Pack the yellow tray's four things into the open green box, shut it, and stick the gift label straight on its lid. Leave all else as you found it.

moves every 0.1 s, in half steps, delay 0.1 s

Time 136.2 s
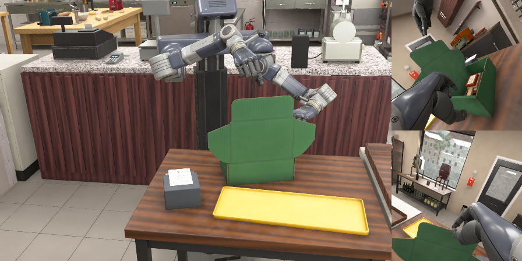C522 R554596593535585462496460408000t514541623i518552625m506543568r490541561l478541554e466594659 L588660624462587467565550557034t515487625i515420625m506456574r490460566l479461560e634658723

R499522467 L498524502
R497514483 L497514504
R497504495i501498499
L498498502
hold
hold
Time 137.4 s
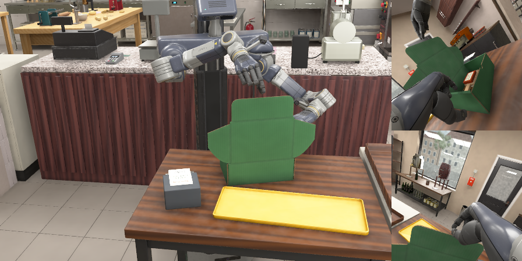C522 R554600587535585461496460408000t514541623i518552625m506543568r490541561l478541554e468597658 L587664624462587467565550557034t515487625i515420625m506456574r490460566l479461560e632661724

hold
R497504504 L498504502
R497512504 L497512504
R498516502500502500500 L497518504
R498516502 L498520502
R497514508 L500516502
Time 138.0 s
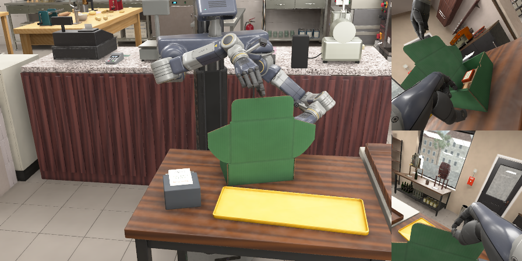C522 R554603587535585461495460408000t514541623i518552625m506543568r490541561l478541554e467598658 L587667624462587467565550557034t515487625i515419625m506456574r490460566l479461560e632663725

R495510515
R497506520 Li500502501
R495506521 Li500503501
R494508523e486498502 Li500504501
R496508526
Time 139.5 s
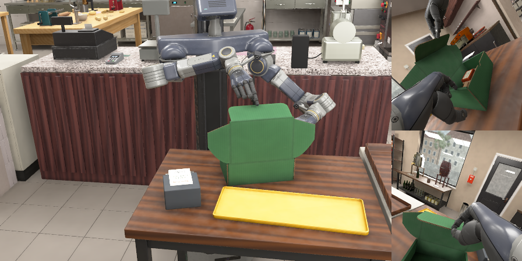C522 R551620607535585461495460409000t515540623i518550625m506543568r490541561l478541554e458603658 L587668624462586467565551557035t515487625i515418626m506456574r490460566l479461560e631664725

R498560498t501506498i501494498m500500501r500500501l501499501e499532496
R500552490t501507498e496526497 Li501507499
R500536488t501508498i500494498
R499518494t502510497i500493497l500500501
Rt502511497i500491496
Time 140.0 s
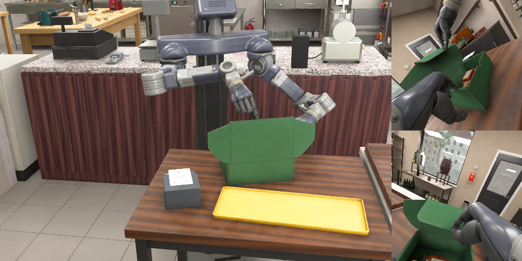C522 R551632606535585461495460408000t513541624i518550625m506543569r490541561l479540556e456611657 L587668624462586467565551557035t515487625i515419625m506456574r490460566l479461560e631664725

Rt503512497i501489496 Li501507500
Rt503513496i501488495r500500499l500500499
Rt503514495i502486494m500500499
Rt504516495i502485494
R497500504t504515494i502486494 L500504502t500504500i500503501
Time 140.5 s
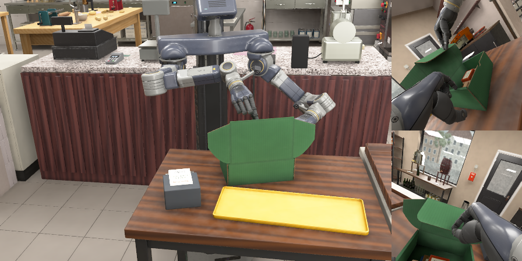C522 R551632606535585461495460408000t513542624i519550625m506543569r490541561l478540555e456611657 L587668624462586467565551557035t515487625i515419625m506456574r490460566l479461560e631664725

R491496519498500500500t502502498i498496498m500500501r500500501l501500501 L505492509502496498500i500502501
R479494533496500499500t501479501i497515502m500500504r500499503l501500502 L512476514502490500500i500501501e514490514
R452494535494500501500t502470501i496534501m500500506r500499505l500500502 L520454513500482500500
R428496529491498503500t501468501i498537501l500500502e434498522 L527438510500474500500i500496500
R409502514492498509500i497531497l500500502e418496531 L528432502498468500500i500496499
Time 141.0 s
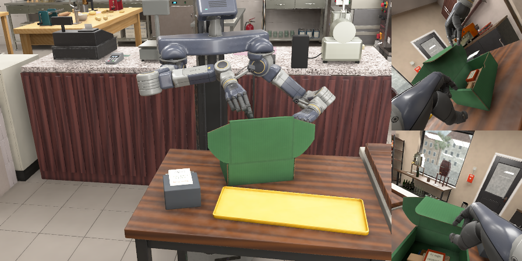C522 R544631612535584458496457410019t515522625i518570627m506543573r490540564l479540557e451611658 L591661626465586463559550563038t515491625i515420626m506456574r490460566l479461560e633662729

R399508498494498513500t500490499i497518495e410498540 L527432494498464500500i500496499
R396512489494496515500i497509496e413498549 L526438488498462500500
R399512488493496517500i497503498l500500501e416502553 L525442484498462500500
R401512486493496517500i498498500e422502558 L523448481498462502500
R406510483493496517500t500501500i500492502e434498558 L524452479496462501500
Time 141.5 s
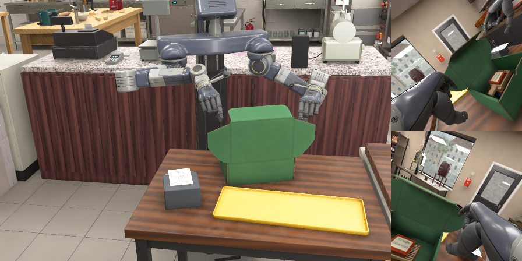C522 R517634610525585453504450413046t515508624i514595622m506543574r490540566l478540559e427610670 L600645623480586453534551579040t515491625i515415625m506456574r490460566l479461560e639654731

R415508476493496519500i501491503e447496552 L526456474496462501500
R426506468493496517500e459494544 L530464464498462502500
R446502447494498515500i501496501e483494520 L533476447498466502500
R467496426494498513500e505492495 L534486428498472500500
R486494411494498509500e522494475 L526494413498480500500
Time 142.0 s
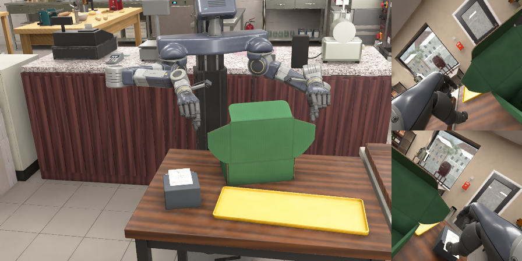C522 R497635599514585448515447417041t515509624i515586625m506543574r490540566l478540559e415609682 L608635611496584446506554584040t515491625i515415625m506456574r490460566l479461560e641647724

R495496404e534492465 L515496407498488500500
R509498406 L502498409
R522498416 L494498414498498500500
R529498436 L489500431
R527498458 L490500452
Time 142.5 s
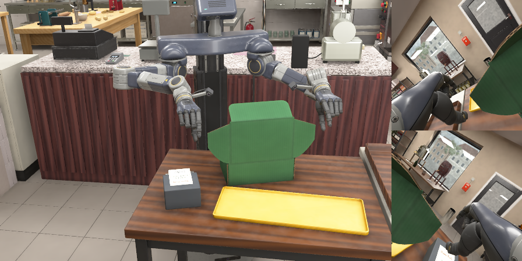C522 R500635573511584447518446418040t515509624i515585625m506543574r490540566l478540559e427608671 L610635585500584446499554584040t515491625i515415625m506456574r490460566l479461560e633639703

R517498480e525500482 L494500477
hold
hold
hold
hold
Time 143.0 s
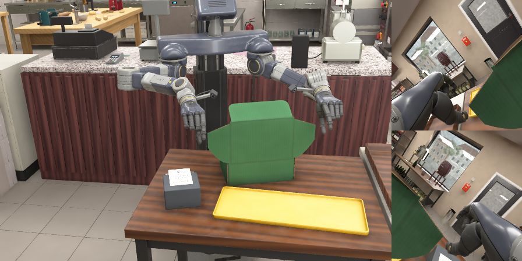C522 R502635570512584447517446418040t515509624i515585625m506543574r490540566l478540559e429608669 L609635582500584445500555584040t515491625i515415625m506456574r490460566l479461560e631638700

hold
R502500502 L500500502
R504500503 L500500502
hold
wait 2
R512498502 L488498500
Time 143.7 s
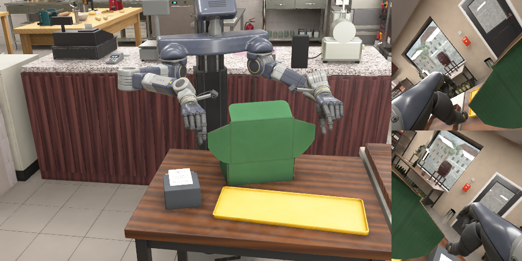C522 R502635570512584447517446418040t515509624i515585625m506543574r490540566l478540559e430608669 L609635582500584446500554584040t515491625i515415625m506456574r490460566l479461560e631638701

R524498502 L476498498
R526498504 L472498500
R519498507 L475500502
R516498515 L480498511e500496498
R511498520 L485498518
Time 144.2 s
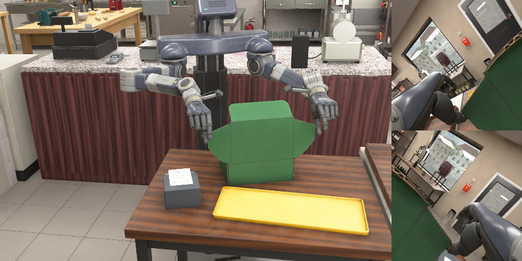C522 R508635571512584447517446418040t515509624i515585625m506543574r490540566l478540559e433609667 L604636581500584446499554584040t514491625i515415625m506456574r490460566l479461560e630638699

R506498527 L486498524
R507500532t503499501e493496505 L483498528t504500500
R508500538t505499501 L480498535t506500500
R513498545 L475498541t507500500
R521498546502498498500t507500501 L467498539502502502500t508500500
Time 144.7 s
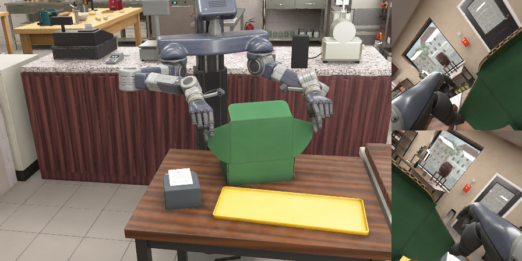C522 R509635578511584447518446418041t510508624i515585625m506543574r490540566l478540559e430608669 L601636588500584445500555584041t510492624i515415625m506456574r490460566l479461560e632641703

R528500541505494495500t508501500 L462498532503506507500t509500500
R530500529510486489500t508501500 L467500519508514513500t508499500
R528502517517478482500t508502500e491496507 L470502509513520520500t507499500
R525502508520474479500e491496507 L473500504514524525500
R523500508518474479500e491500507 L475500504512526524500
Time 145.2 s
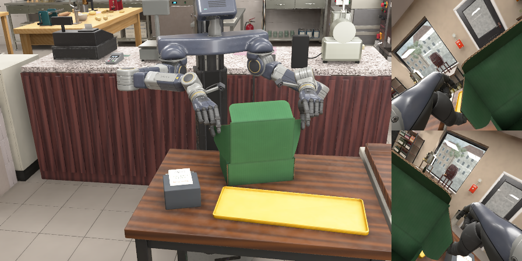C522 R516636586525587457523452416042t517507624i515585625m506543574r490540566l478540559e428608670 L592636594484587452504549587041t518492624i515415625m506456574r490460566l479461560e632641704

R522500512518474479500 L477500506512526524500t502499500
R520500513518476479500t502502500 L476500508512526524500t501499501
R522500512520476479500t501502500 L475498506514526525500
R527502510520474479500 L471502503514526525500t500499501
R529502511515474480500t500501500 L469502503511524522500
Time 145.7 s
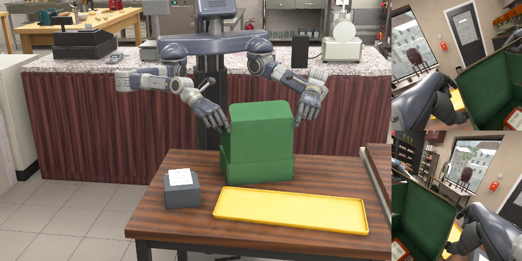C522 R522636588547585478534460415041t517508624i515585625m506543574r490540566l478540559e427611670 L586636596458585469515540590041t517492625i515415625m506456574r490460566l479461560e630641701

R526504512511478482500 L473506506507522519500t500498500
R513512518501482484500 L481510515497518516500t500500499i500502500
R504518527490486486500t501501500 L492516525488514512500t500496500i501507500m500500499r500500499l500500499
R497522530488486488500 L495522530484512510500t500491500i501510500m500500497r500500497l500500497
R498524528488484488500 L496526528487514508500t500494500i500508500l501500497
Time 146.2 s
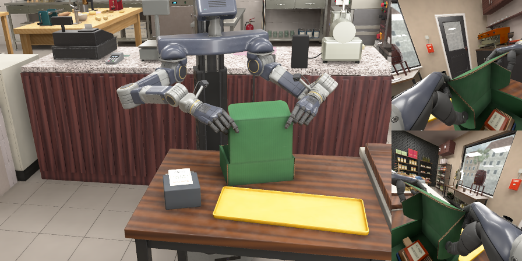C522 R528639594564577493544456422040t516508624i515585625m506543574r490540566l478540559e428632671 L580639600439576479526544586040t515492624i515417625m506456573r490460566l479461559e625650701

R500528526488482488500 L494528525486518510500m500500497r500500497
R500530526486480486500t500501500 L496532526484520512500t501499500i500504500m500500497r500500497l501499498
R498534526486478484500 L496536528482522513500t501501500i501502500m500500497r500499498e484536514
R496536526485478481500 L496540528482524513500m500500499l500499499
R498540526480478483500 L496542526480522513500t500502500i500501500m500500501r500500501l500500501
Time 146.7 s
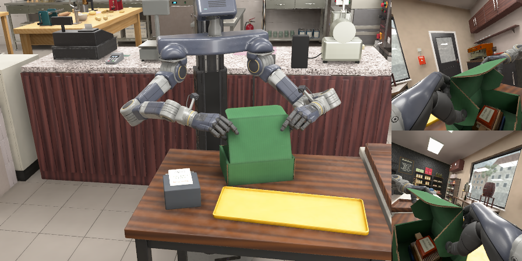C522 R527647600575567497550441437041t516508624i515585625m506543574r490540566l478540559e433654678 L578647606428566480535560572035t515489624i515420625m506456569r490459561l479460555e621660705

R498542522480480487500t500501500e533556520 L497544522478522509500i500501500m500500502
R498532512482476497500e527518496 L498534514482524499500m500500502r500500502l500501502
R497518504483472507500e522488475 L499520506485528490500i500501500m500500502
R498508502486472514500e516468464 L502510502491528482500t501500500m500500502r500500502
R494506501491478519500t501501500e507460467 L506510503496522477500l500500501
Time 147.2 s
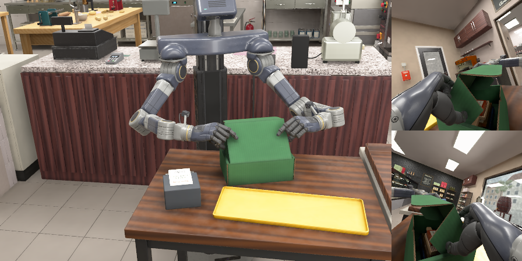C522 R527655604577564504560430460041t516508624i515585625m506543574r490540566l478540559e439658676 L578655610423563487549570551039t515491624i515417625m506456571r490459563l479461557e618657699

R488510510498496522500 L508512513503506478500
R487512520504512523500t500499500 L508514524509488479500t500501500i501499500m500500502r500500502l500500502
R490494513507520521500t499499500 L508498515511480480500
R494472497507522521500 L506474499511478482500m500500502
R500460476502512523500 L507456481511476480500
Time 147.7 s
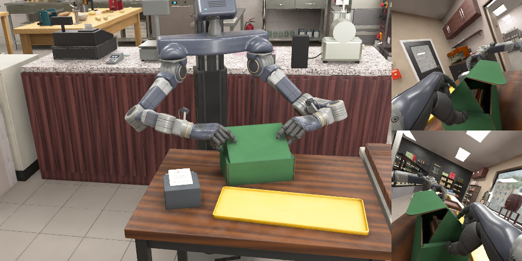C522 R524657606565576504570442459041t516508624i515586625m506543574r490540566l478540559e434653677 L580657613436576490560558555041t515491624i515413625m506457573r490460566l478461559e622656702

R502458460498498524500 L506448475512474478500i500502500
R505470456497494520500e530432452 L503436484512472478500
R506486461496496514500 L498424502510472477500
R505498466497498508500 L495408519508472477500e535430499
R503506470499500506500 L487402528510472477500e533420499
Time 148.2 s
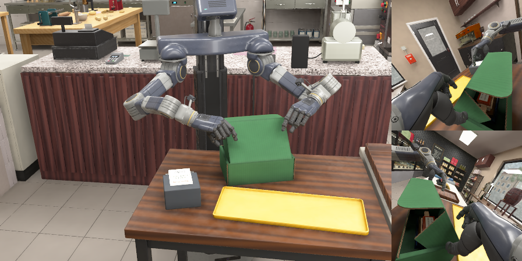C522 R524650596549587502579456457041t515508624i515585625m506543574r490540566l478540559e437637667 L582643608456589486554539575041t515492624i515415625m506457574r490460566l478461560e628645701

R502512474499502506500 L477422529510472477500e521422493
R502516476499504504500 L461446526510472477500e508428487
R502518478499504504500 L434464522509474479500e492428474
R501518482 L404476519509476481500
R503520484 L389486513509478483500
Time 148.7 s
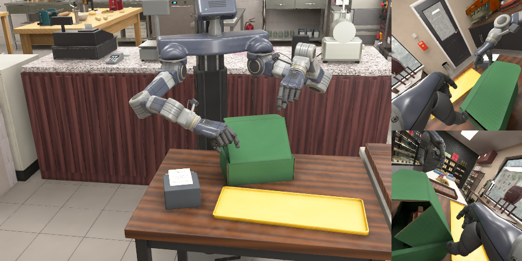C522 R525653588545589501580460456041t515508624i515585625m506543574r490540566l478540559e443635663 L574625615480597485539522589041t515492624i515415625m506457574r490460566l478461560e633624698

R501522484500502500500 L386494506506480485500
R500528486 L389502500506484487500e428448444
R500534488 L397508498504486490500e423454449
R503530492 L420510495503490494500
R503522496 L446512495501496496500
